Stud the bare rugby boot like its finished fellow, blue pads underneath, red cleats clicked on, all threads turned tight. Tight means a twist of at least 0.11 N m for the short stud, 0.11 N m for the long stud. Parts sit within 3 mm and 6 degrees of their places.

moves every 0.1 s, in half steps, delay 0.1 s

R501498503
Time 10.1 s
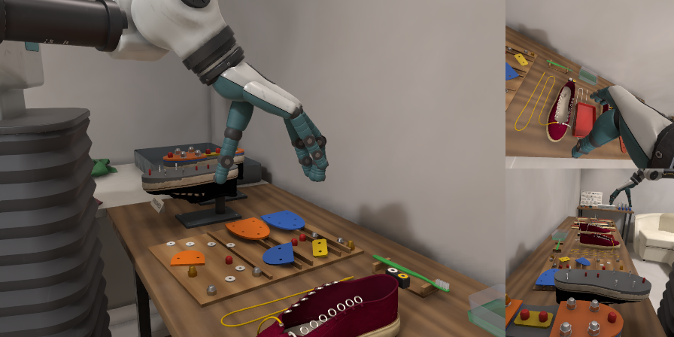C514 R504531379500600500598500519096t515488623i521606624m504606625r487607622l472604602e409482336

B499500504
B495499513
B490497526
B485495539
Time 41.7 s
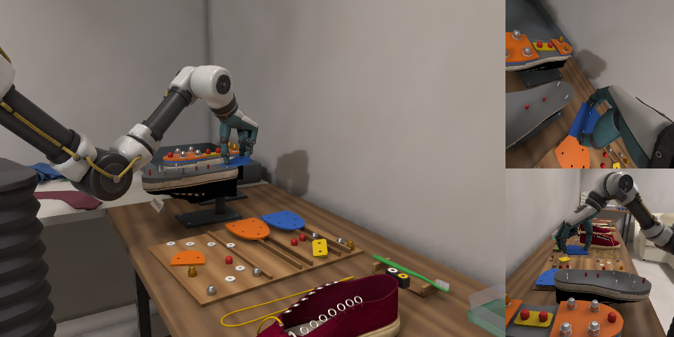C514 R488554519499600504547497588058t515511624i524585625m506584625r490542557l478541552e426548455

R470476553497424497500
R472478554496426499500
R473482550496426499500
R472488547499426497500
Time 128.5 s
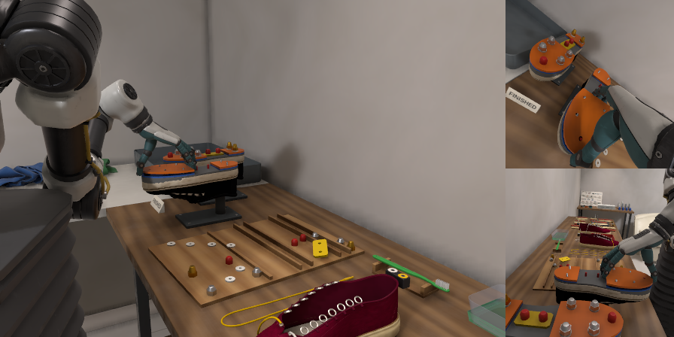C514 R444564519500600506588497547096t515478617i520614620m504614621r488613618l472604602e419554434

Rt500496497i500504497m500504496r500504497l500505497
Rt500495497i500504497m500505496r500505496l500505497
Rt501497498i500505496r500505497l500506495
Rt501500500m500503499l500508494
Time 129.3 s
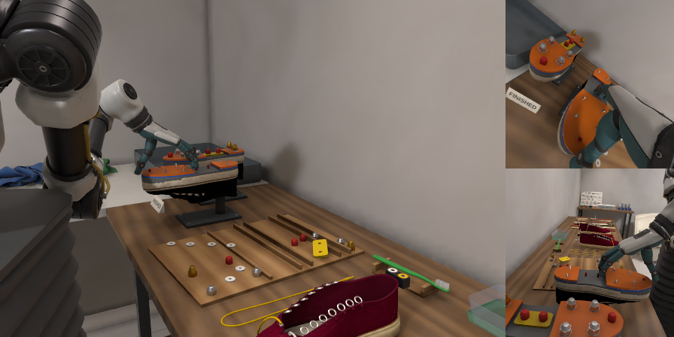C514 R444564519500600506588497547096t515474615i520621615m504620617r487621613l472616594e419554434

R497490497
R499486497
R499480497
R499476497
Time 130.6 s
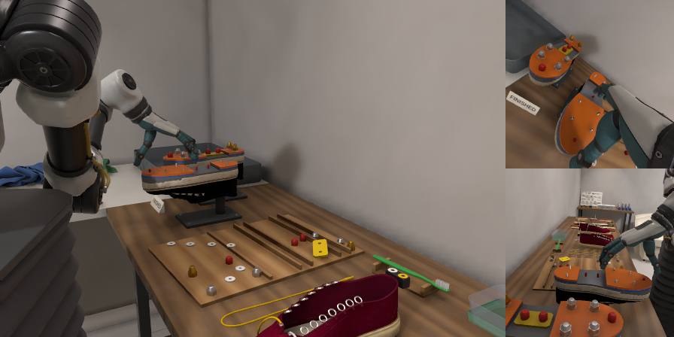C514 R444557519500600506588497547096t515474615i521620615m504620617r487621613l472617593e418549436

R497442497e503446499
R497444497e503446499
R498450499e503450499
R498456499e503454497
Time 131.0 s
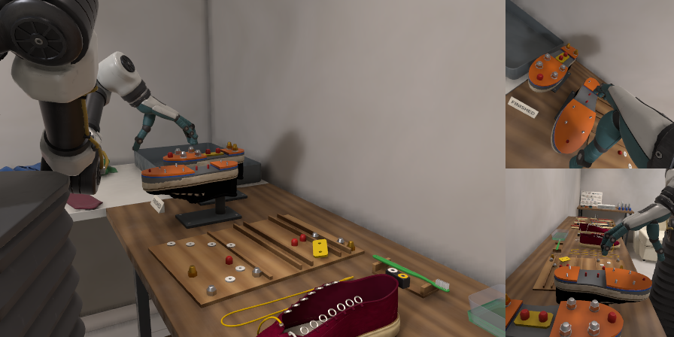C514 R444547519500600506588497547096t515474615i521620615m504620617r487621613l472617593e418541436

R498460499e503456497
R499464497e503458492
R499478497e503468492
hold
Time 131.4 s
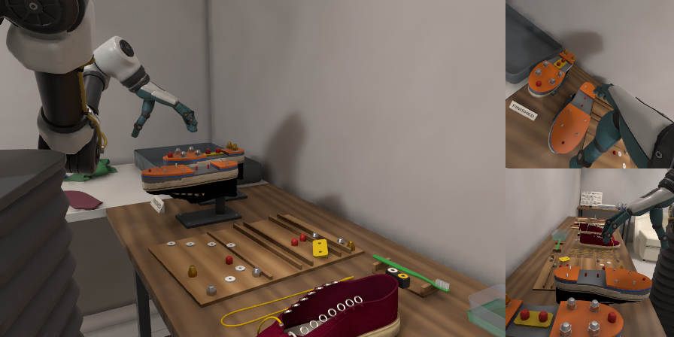C514 R444539519500600506588497547096t515474615i521620615m504620617r487621613l472617593e419530435

hold
hold
hold
hold
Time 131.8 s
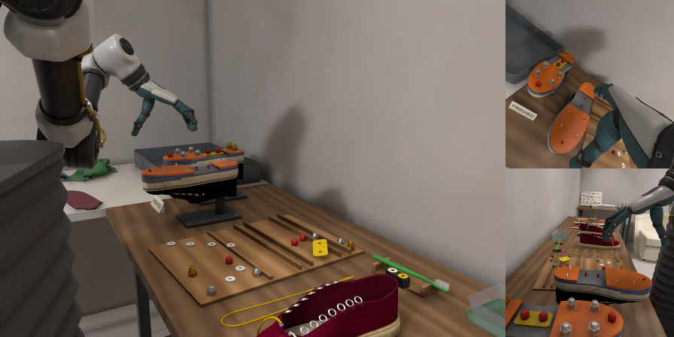C514 R444539519500600506588497547096t515474615i521620615m504620617r487621613l472617593e419530435

hold
Rt500502501i500498502m500499500r500498501
Rt501506504i501494505m500496503r500477505l501491507
Rt501510506i502488508m501491506r501435491l504455513
Rt501511507i502487508m502488508r502425463l507428493
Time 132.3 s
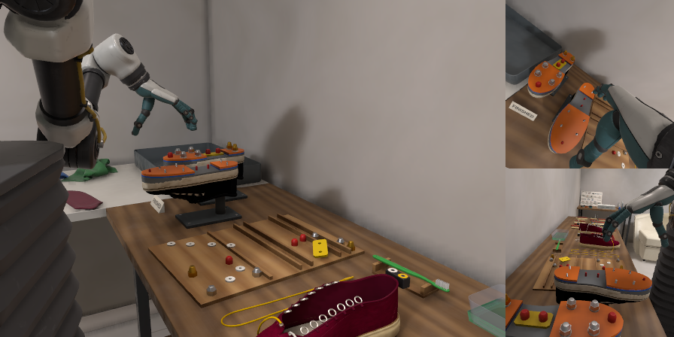C514 R444539519500600506588497547096t516477617i522616618m504618618r487606617l472611597e419530435

Rt502509505i501492505m502490506r502447453l506435462
Rt501505503m501494503l507467457
Rt498502501r501497487l503494474
Rl500500493
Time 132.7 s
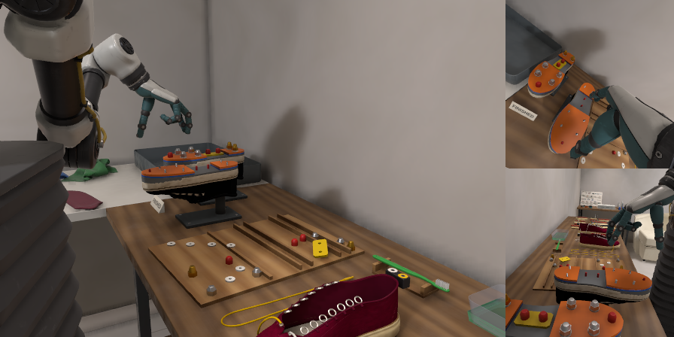C514 R444539519500600506588497547096t517487623i523606624m506607625r490540573l479539570e419530435

R499492497t498507502i500492501m500493500r500501495l500501495
R499474497t499513502i500488501m500488500
R504458495500502500500t500513501m500488500
R518454485501506498500t500510500m500488500
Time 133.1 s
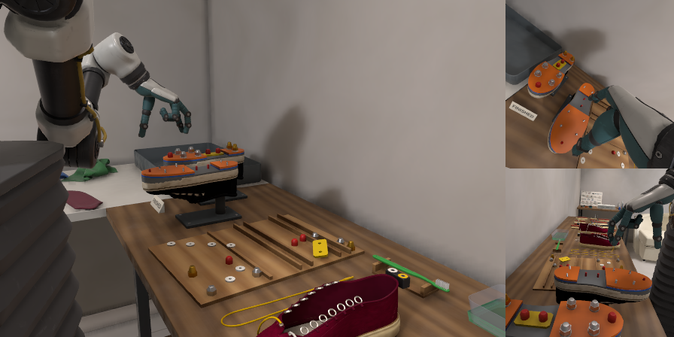C514 R444536519500600506588497547085t515496625i523594627m506598625r490540567l479539560e419529436

R539468476501508498500t500508499i501494499m500488500
R562492463501512498500t500511500i500491500m500488500
R582514455501516498500t500512500i500490500m500488500
R591530448501520498500t500512500i500490500m500490500
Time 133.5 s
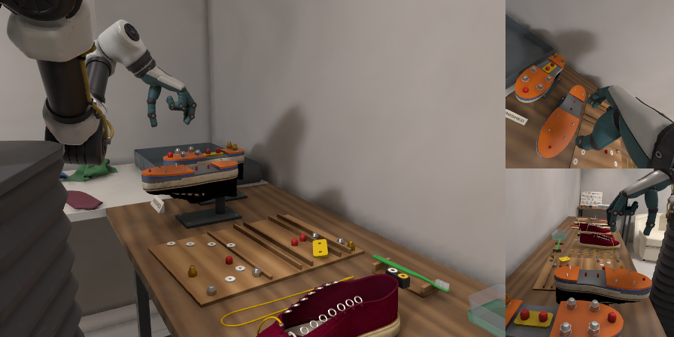C514 R451532515501600506591496542065t515506624i524587626m506585625r490540567l479539559e423530436

R594536447499520497500t500509500i500490500m500495500
R592540446501518496500t500502500i500495500m500497500
R591542448501518496500t500502500i500496500
R591544448501518496500t500508499i500495499m500494499r500500498
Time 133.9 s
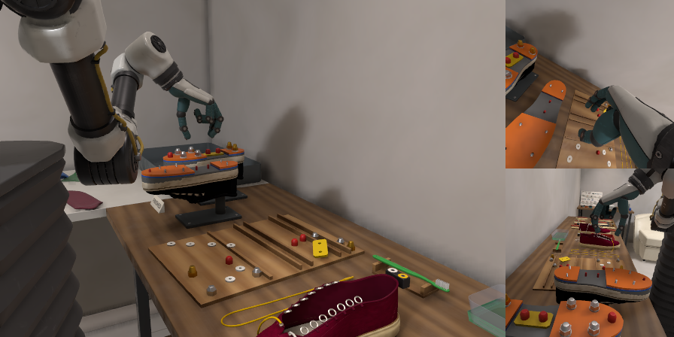C514 R470539505503600506595495530043t515518625i523576626m506576625r490540567l479539559e438538429

R591542448501518496500t500500499i500498500m500499500r500500499
R589544447502516494500t500499500
R589546447504516495500t500497500i500502500r500500501
R589546449504518495500
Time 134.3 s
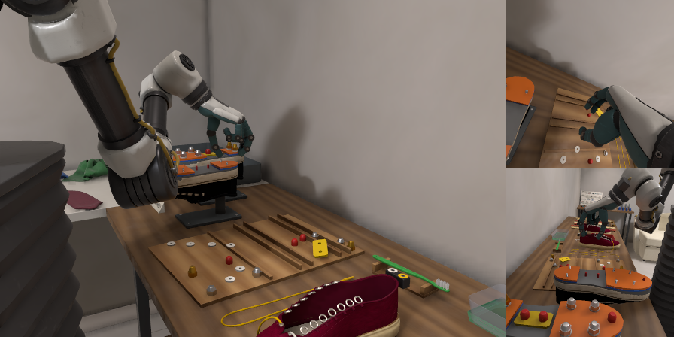C514 R492551494507599507598492517040t515519624i524574626m506574625r490540566l479539559e461543414

R589546447504518495500
R587546448505516493500
R587548448505516493500
R586550450505518493500
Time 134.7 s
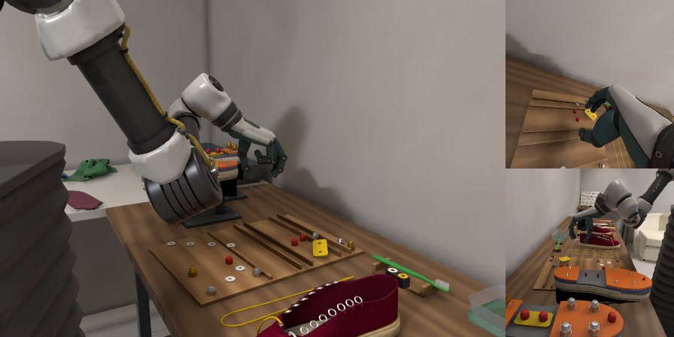C514 R511561484512599509599488505040t515519624i524574625m506574625r490540566l479539559e479541399

R586552450505518493500
R584556450506516494500
R578562454507514492500
R566570460507514492500
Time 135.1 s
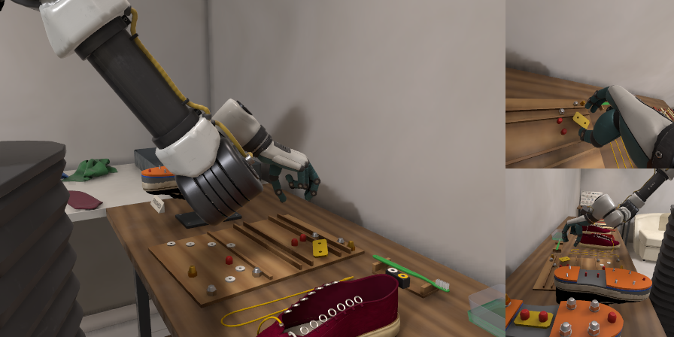C514 R526571475516598511599484494040t515519624i524574625m506574625r490540566l479539559e489537391

R547572470506510494500
R525564484503506497500
R508546495
R497522501
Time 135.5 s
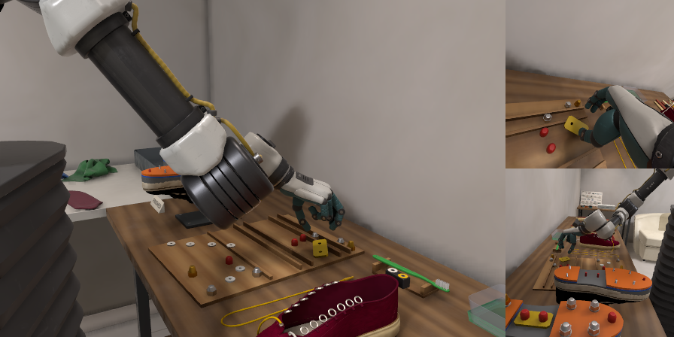C514 R538587469521597514597481486040t515519624i524574625m506574625r490540566l479539559e489537386

R497506501
hold
hold
hold
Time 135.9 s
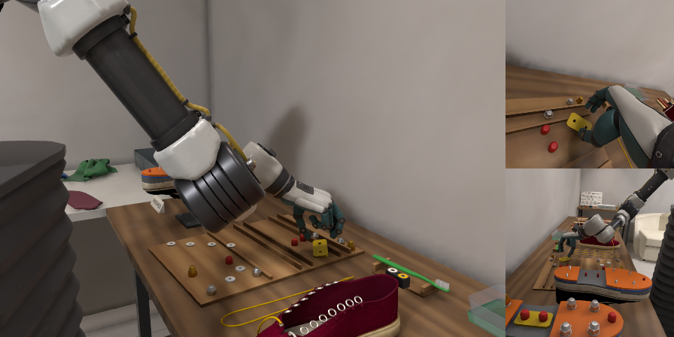C514 R538589469521597513597481486040t515519624i524574625m506574625r490540566l479539559e488538386

hold
hold
R497496501
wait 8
R499508497
R498520495
R497526497
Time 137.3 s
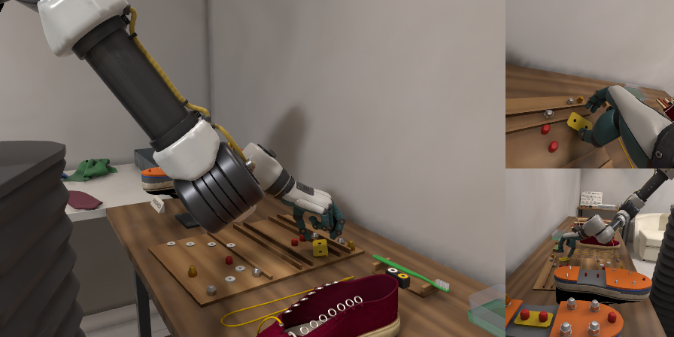C514 R538591468521597513597481486040t515519624i524574625m506574625r490540566l479539559e487538386

R498522499
R498518499
R497512501
R499506502
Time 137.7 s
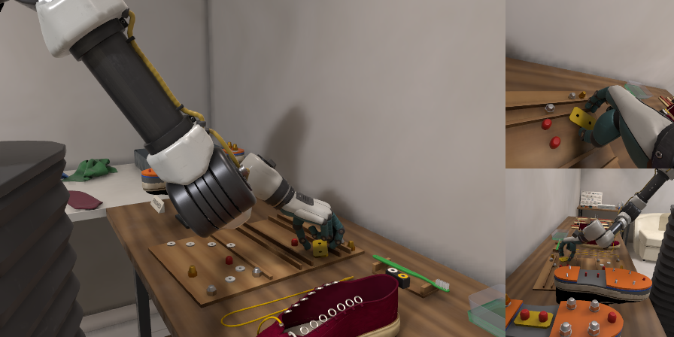C514 R537595468521597513597481486040t515519624i524574625m506574625r490540566l479539559e485540387

hold
R498498499
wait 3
Rt500505500i500495500m500495500
hold
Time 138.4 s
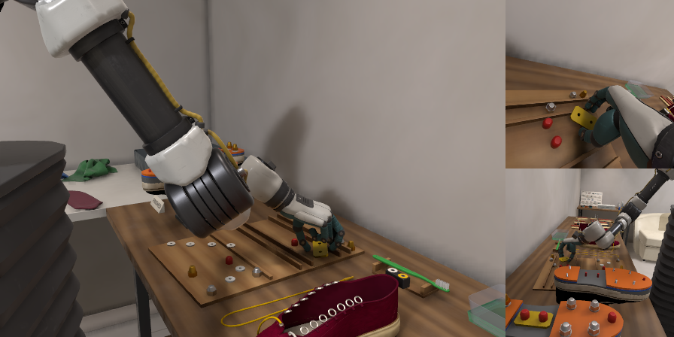C514 R538596468521597513597481486039t515520624i524574625m506573625r490540566l479539559e484540388

Ri500495500m500495500
Rt500503500i500495500m500495500
Rt500503500i500495500m500495500
Ri500495500m500494500
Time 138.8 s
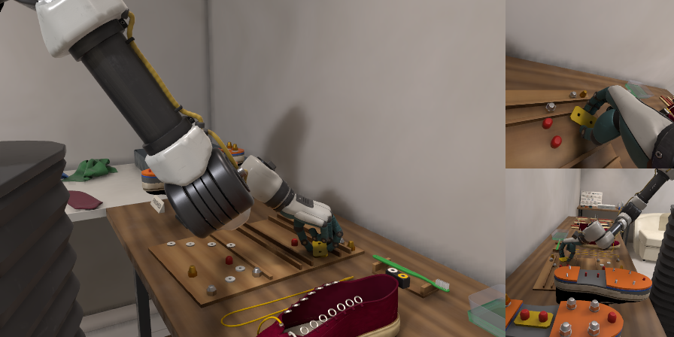C514 R538596468521597513597481486029t515524624i524568625m506568626r490540566l479539559e484540388

R498498499t500499500i500499500m500499499
Rt500505499i500498499m500498498r500500499
Rt501508498i500498499m500497498r500500497l500500497
R498496499l501500497
R498494499i499497500r500500497
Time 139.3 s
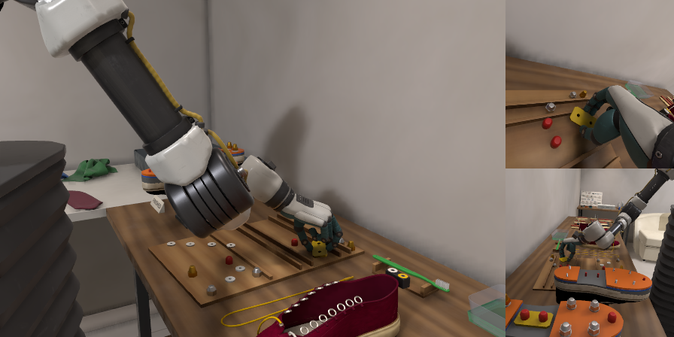C514 R537596468521597514597481486026t515525624i524566625m506566625r490540564l479539558e484540387

R500492500t500505499i499497499r500500497l501501498
R498490499t500503500m500497499l500500498
R497486501i500497499r500500497l500500498
R497480501m500498500r500500497l500500498
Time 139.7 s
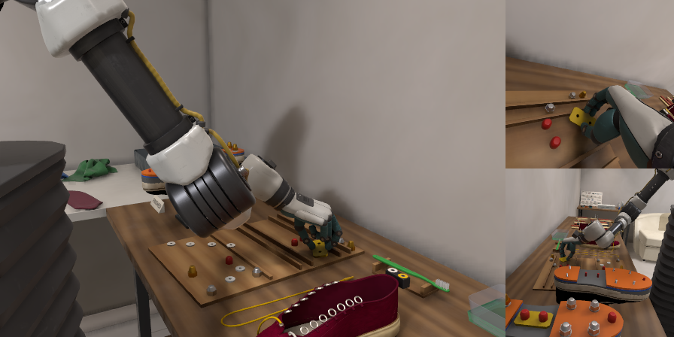C514 R538595468521597513597481486019t516530623i523563624m506564624r490540562l479540555e485540387

R497468501500498500500l500501498
R494456504497492501500r500501498
R479442516493478502500l500501499
R462432533490462503500r500501499
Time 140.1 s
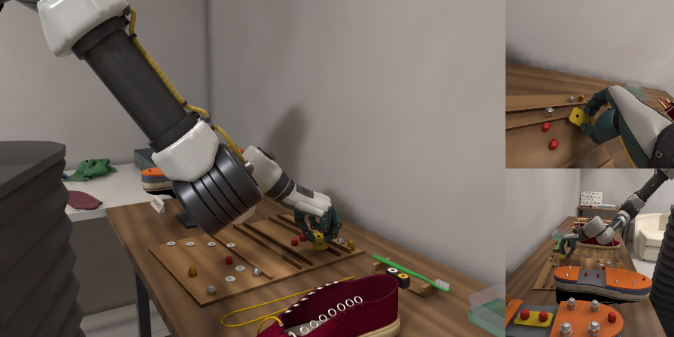C514 R537590469520597513597481488018t516530623i523562624m506564625r490540559l478541553e488538386

R444434550488450504500r500502499
R433442561486442503500
R427446567486436503500
R422450568486436503500
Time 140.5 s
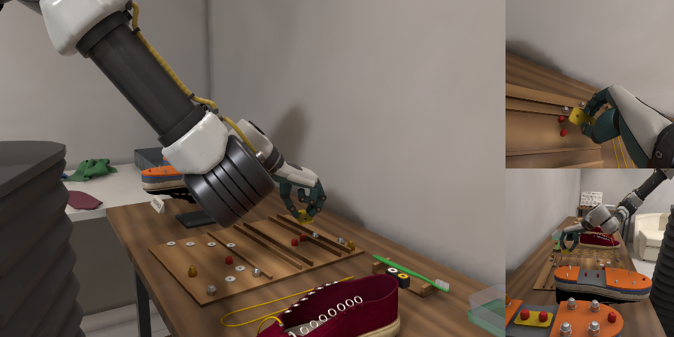C514 R525576479514599510595484526018t516530623i523562624m506564625r490542557l478541552e491535387

R422454569489436502500
R422456569490436503500
R422456569490434503500
R420456567490434503500
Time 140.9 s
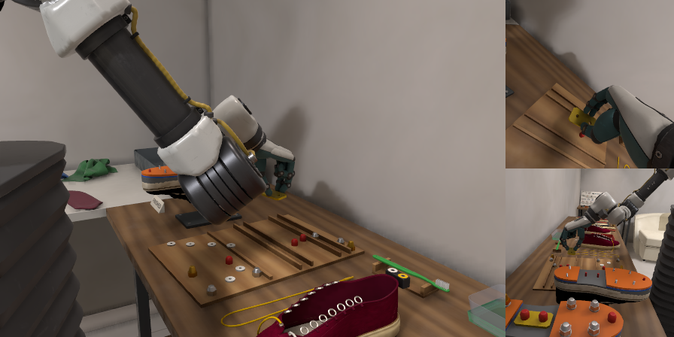C514 R510567493508599507574490566018t516530623i523562624m506564625r490542557l478541552e487537395

R420458567493434502500
R420458567494436500500
R420458569496434501500
R420460567495434502500
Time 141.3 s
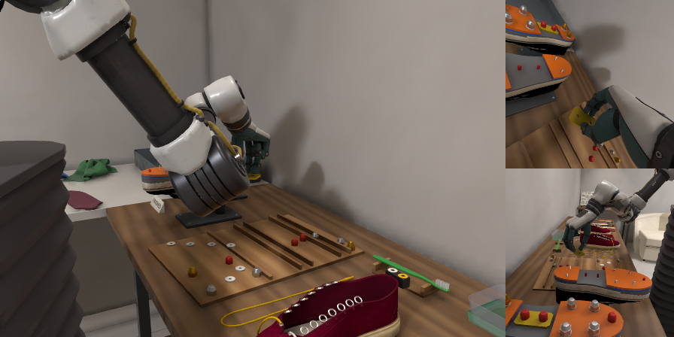C514 R494559507504600504537495593018t516530623i523562624m506564625r490542557l478541552e480538408

R420462567495432502500
R419464566496430501500
R422472563497432501500
R428480559497434501500
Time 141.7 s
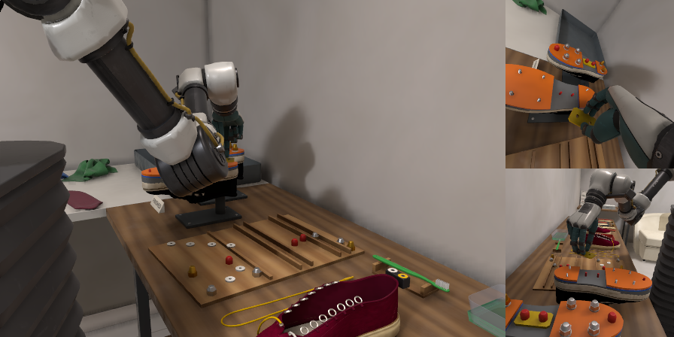C514 R477553521502600502490499599018t516530623i523562624m506564625r490542557l478541552e471534425

R443498545497446501500
R459516530499460502500
R478530513500476500500
R492534504500488500500
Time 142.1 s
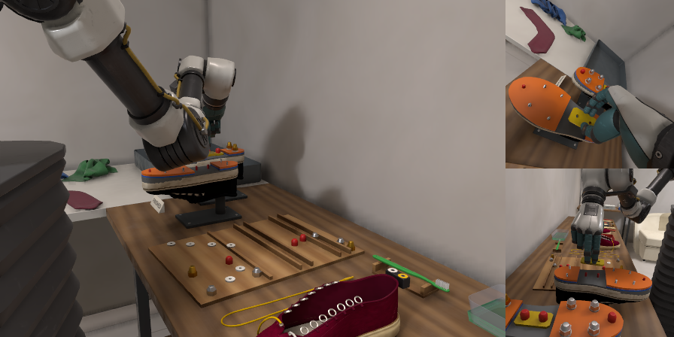C514 R467554529500600500457500590018t516530623i523562624m506564625r490542557l478541552e465529434

R498520499
R499506497
hold
hold
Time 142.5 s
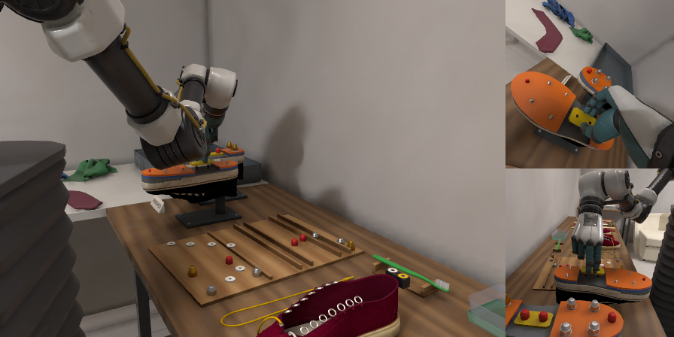C514 R467558530500600500454500589018t516530623i523562624m506564625r490542557l478541552e465529434

hold
hold
R499496496
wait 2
R497496497
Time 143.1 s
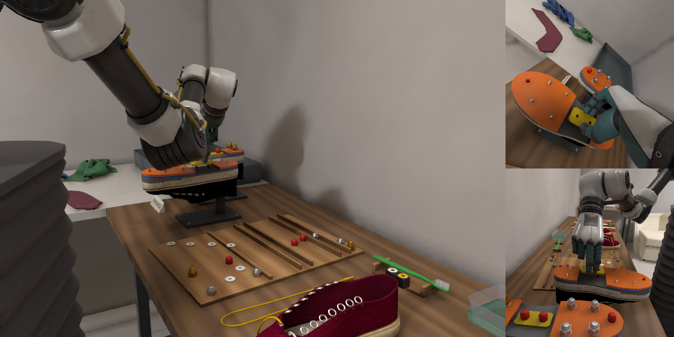C514 R467558529500600500454500589018t516530623i523562624m506564625r490542557l478541552e465529434

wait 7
R499500502503504499500
R501504504504508499500
R499506504
hold
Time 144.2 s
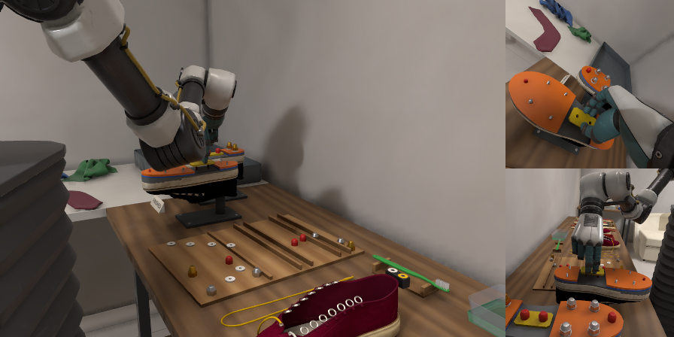C514 R467559530500600501456499590018t516530623i523562624m506564625r490542557l478541552e464530433

R496500499
R497500497
R498500495
R499498496
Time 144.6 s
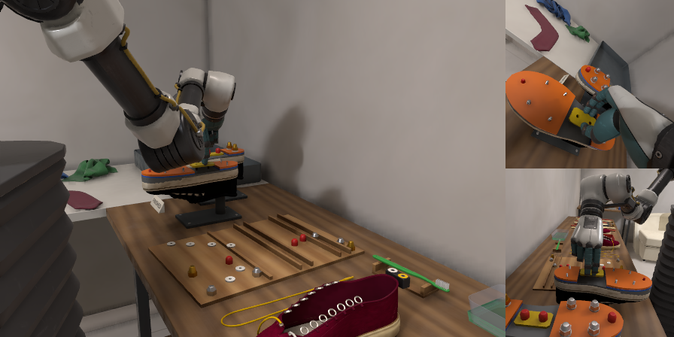C514 R467560530500600502457499590018t516530623i523562624m506563625r490542557l478541552e464530433

hold
R503498499
hold
R499496502
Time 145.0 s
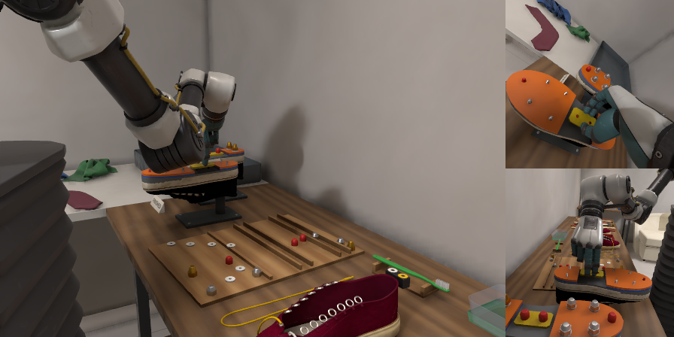C514 R467560530500600502457499590018t516530623i523562624m506563625r490542557l478541552e464530433

R496496501
Rt500503499i500498500m500497499
R495498496
R495498496t499501501i500499501m500497501r500498509l501498507
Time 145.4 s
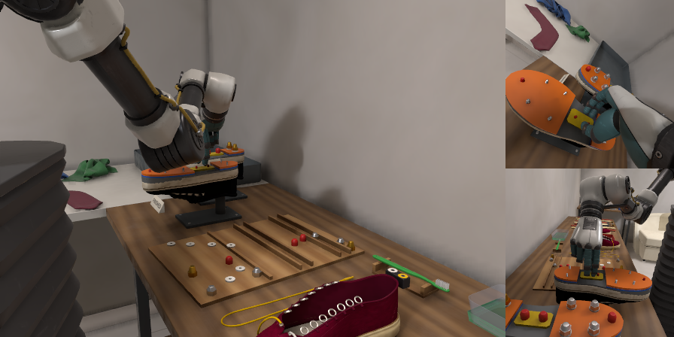C514 R467561531500600502457499590014t516532623i523561624m506561624r490542557l478541552e464530433

R497500497i500499501
Ri500498501m500497501
R501498498t500502501i500496500m500495500l500500502
Rt500503501i500495500m500495500
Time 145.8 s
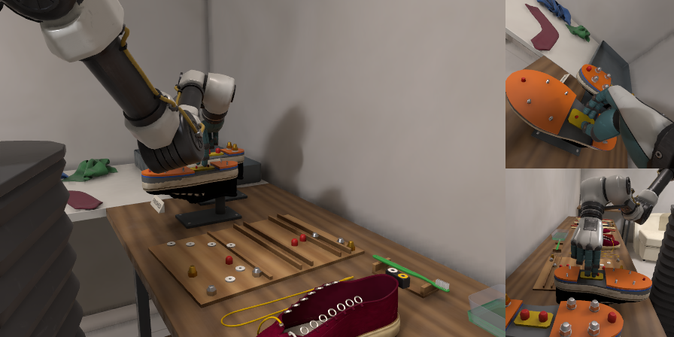C514 R467561531500600502457499590011t515533624i523559625m506558625r490540566l479539559e464530433

Rt500504500i500495500m500495500
Rt500505500i500495500m500495500
Rt500499500i501500500m500504500
Rt500485500i500518500m500520500
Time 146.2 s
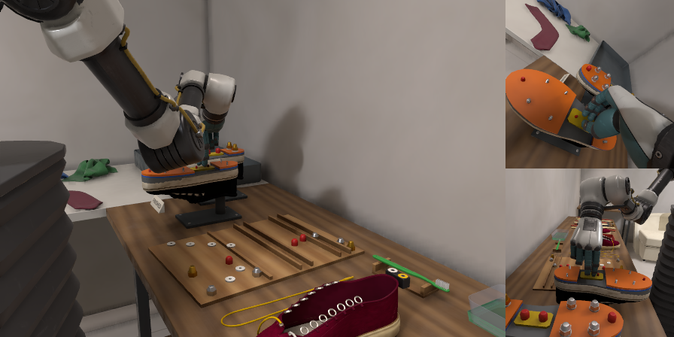C514 R467561531500600502457499590001t515537624i523553626m506552625r490540566l479539560e464530433

Rt500482500i500520500m500522500
Ri500517500
hold
hold
